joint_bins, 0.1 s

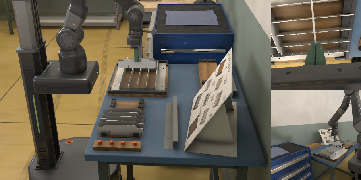R joints 4 22 110 -1 48 -3, 405 -89 141, 0 -1 -100, 0 -100 1, 1. Torso joints 464. Base. Camera 584 -1817 853, -10 89 -45, 100 9 -3

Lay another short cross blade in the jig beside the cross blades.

114 129 129 128 126 142 0 128 128 128 128
